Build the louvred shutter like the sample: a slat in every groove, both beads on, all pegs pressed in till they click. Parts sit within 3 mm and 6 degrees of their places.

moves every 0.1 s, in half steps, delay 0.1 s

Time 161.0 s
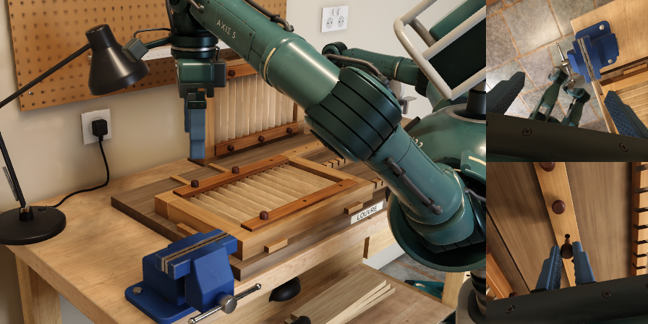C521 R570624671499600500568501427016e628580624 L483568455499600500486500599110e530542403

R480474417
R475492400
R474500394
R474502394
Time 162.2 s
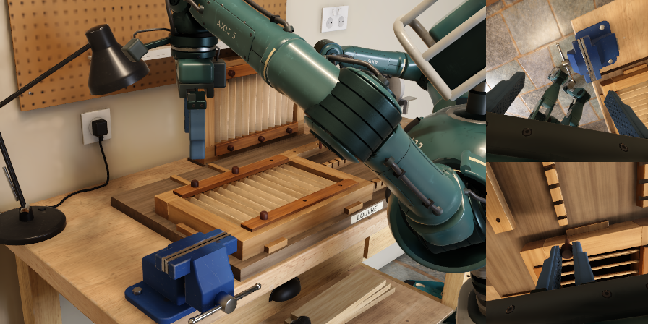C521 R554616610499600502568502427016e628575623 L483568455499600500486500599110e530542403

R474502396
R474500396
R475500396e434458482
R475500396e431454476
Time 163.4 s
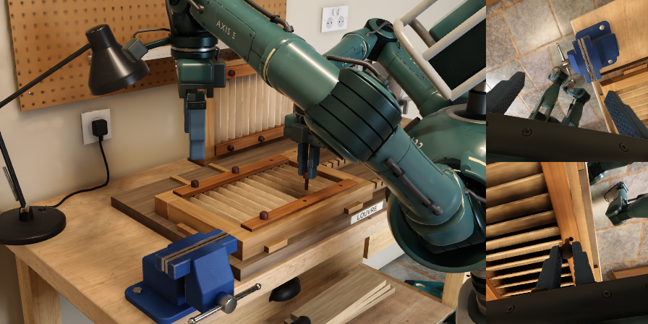C521 R537618545500600501568501427016e583553604 L483568454499600500486500599110e530542403

hold
R498502500
hold
hold
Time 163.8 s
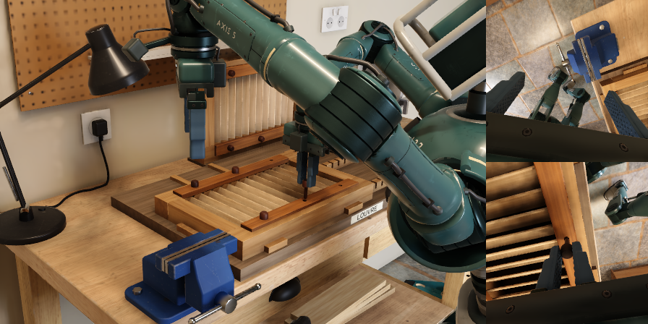C521 R537621543499600501568501427016e581554603 L483568455499600500486500599110e530542403

R500506502
R500514502
R500522500
R500524500
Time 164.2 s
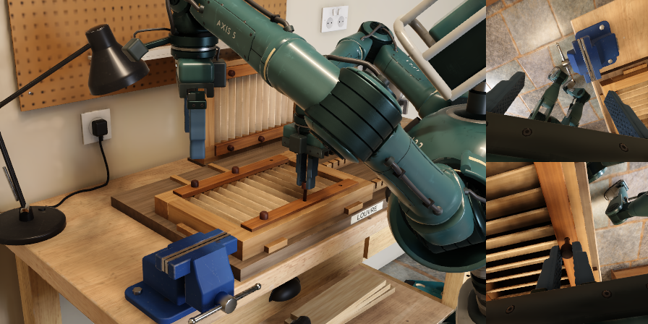C521 R537623543499600501568501427016e581554604 L483568455499600500486500599110e530542403

R500522500
R500522500
R500518500
hold
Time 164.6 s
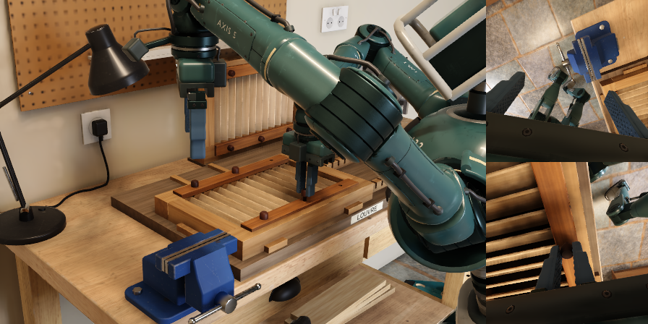C521 R537627543499600501568501427016e579556604 L483568455499600500486500599110e530542403

hold
R500504500500500500510
R500500500500500500508
R500488500
R498476502
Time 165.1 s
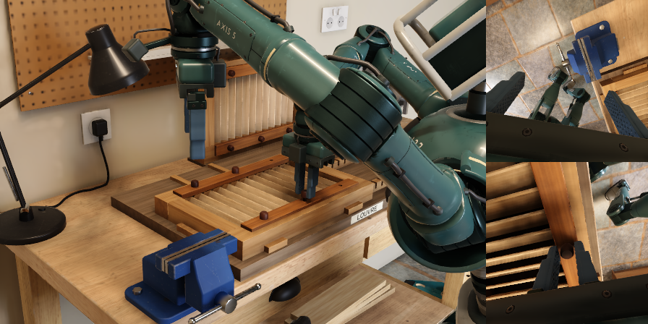C521 R537628543499600501568501427025e579556604 L483568455499600500486500599110e530542403

R495480505
R490488508
R488498512
R487506514
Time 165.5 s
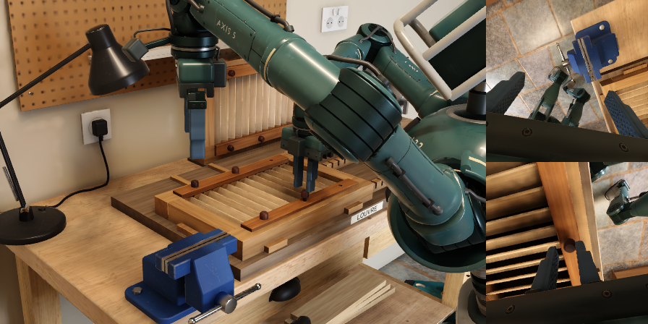C521 R536624544499600501568501427024e580555604 L483568455499600500486500599110e530542403

R492518509e496504499
R497528504e494506499
R500536500e490512500
R500540500e490514500
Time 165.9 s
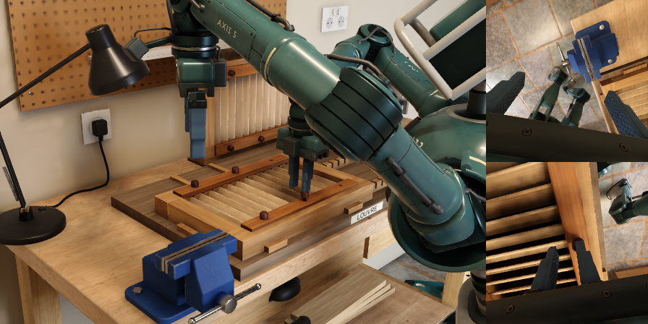C521 R534626546499600501568501427024e580556604 L483568454499600500487500599110e530542403

R500528500
hold
hold
hold
R500500502500500500507
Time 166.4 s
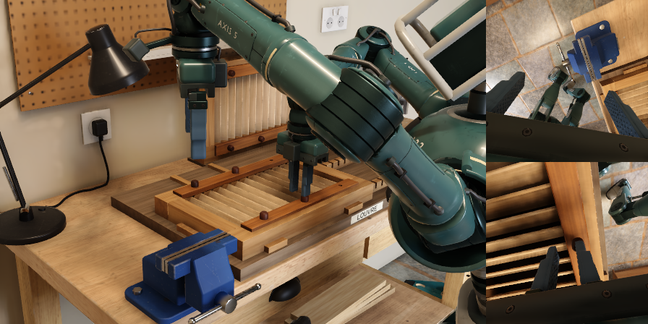C521 R534628546499600500568501427024e580557605 L484568454499600500486500599110e530542403

R503476509
R512462537
R524464569
R531482591
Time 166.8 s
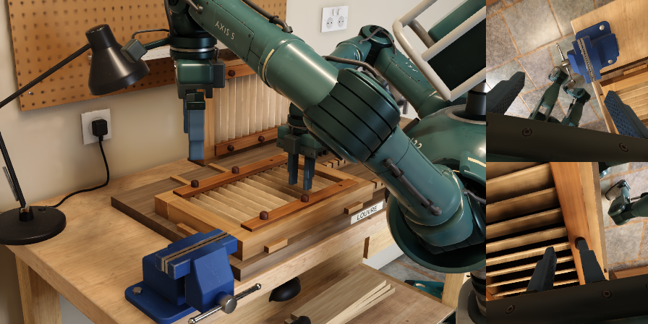C521 R535623550500600500568500427031e584557607 L483568454499600500486500599110e530542403

R532498597e585524547
R531504599e584528541
R533502599e583534535
R533502599
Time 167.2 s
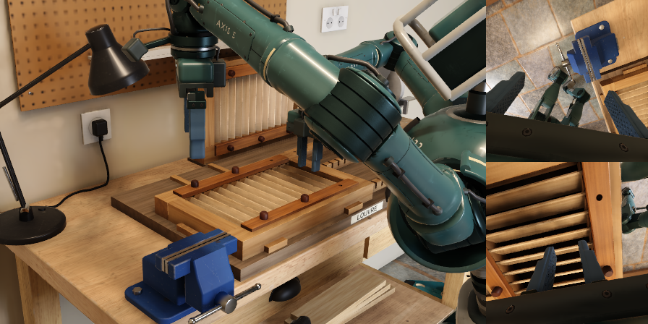C521 R542621571499600500568500427031e602562617 L483568455499600500487500599110e530542403

R531502599
R531502599
R531504599
R533504601
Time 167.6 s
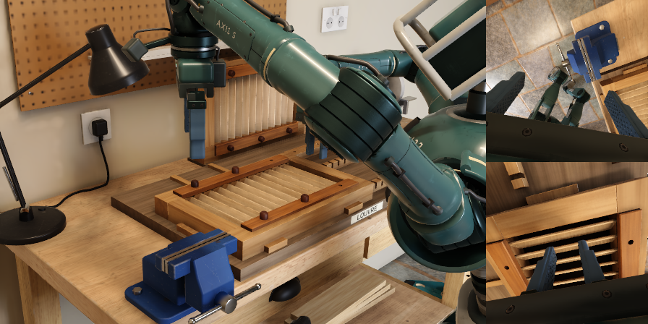C521 R550622593499600500568500427031e620572623 L483568455499600500486500599110e530542403

R533502601
R531502601
R531502601
R531502601
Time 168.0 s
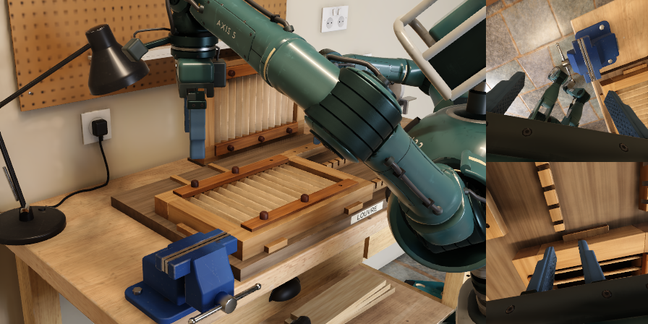C521 R557622615500600499568500427031e632580623 L483568455499600500486500599110e530542403

R531502601
R531502601
R531502601
R533502601e505498497
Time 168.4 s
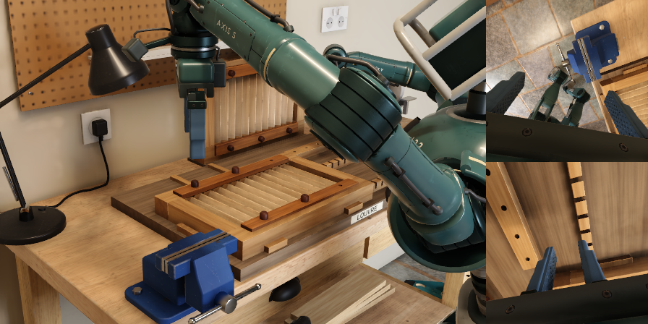C521 R565623638500600499568499427031e637585623 L483568455499600500486500599110e530542403

R533502601e498492500
R531500603e487490502
R531502601e479486502
R529502601
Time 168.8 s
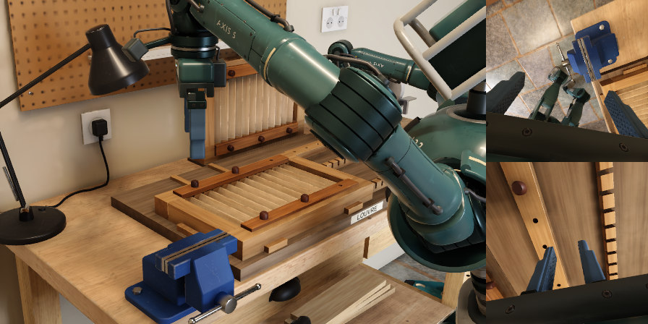C521 R573623660500600499568499427031e637584623 L483568455499600500486500599110e530542403

R528508596
R519530568
R508550536
R500548512
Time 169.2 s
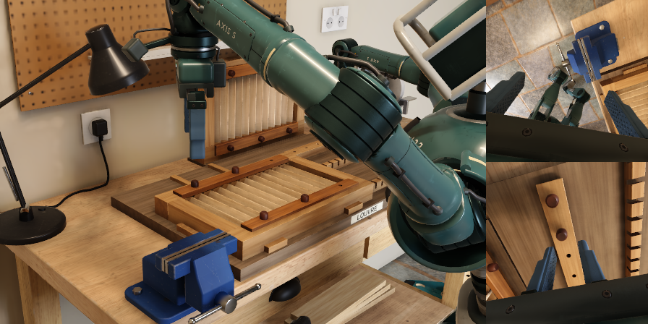C521 R579627679500600498568499427031e629581624 L483568455499600500486500599110e530542403

R499536504
R500520500502500500500
R498506500
hold
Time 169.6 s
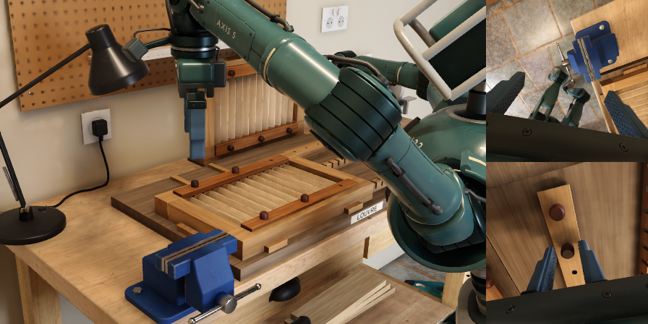C521 R579635680500600500568500427031e629583624 L483568455499600500486500599110e530542403

hold
R500500500500500500469
hold
hold
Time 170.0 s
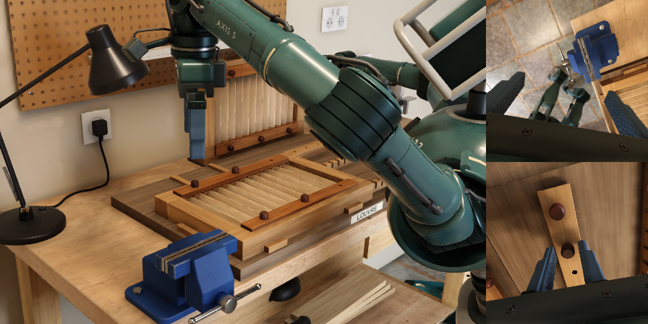C521 R579635680500600500568500427027e629583624 L483568455499600500486500599110e530542403

hold
hold
hold
R500474500
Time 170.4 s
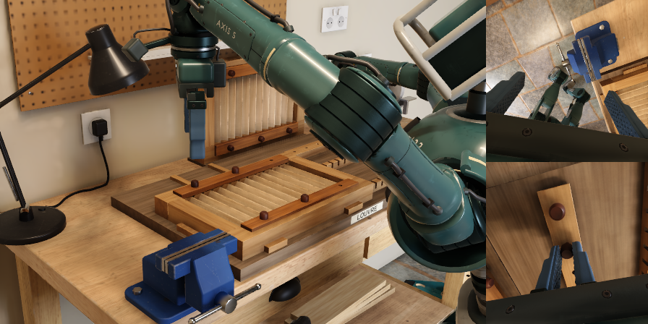C521 R579635680500600500568500427016e629583624 L483568455499600500486500599110e530542403

R498446500
R496426497
R492422490
R472444463
